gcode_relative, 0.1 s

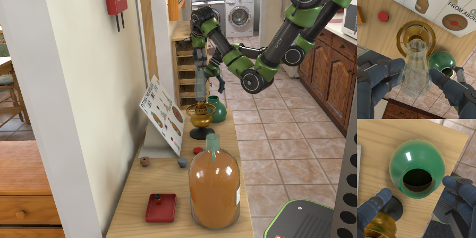R 645 -29 156, 0 0 -100, -54 -84 0, 71, tips 0 -44 145, 12 44 147, -12 44 147. L 588 156 360, 0 0 -100, 83 -55 0, 31, tips 0 24 145, 12 -24 146, -12 -23 146. Base. Camera -274 1306 777, 60 -68 -43, -77 -63 -7

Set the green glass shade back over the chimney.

T1 G91 G1 X-1.0 Y0.3 Z-8.9 A0.0 B0.0 C0.0 S70.9
T2 G91 G1 X-0.8 Y2.4 Z-7.5 A0.0 B0.0 C0.0 S15.7
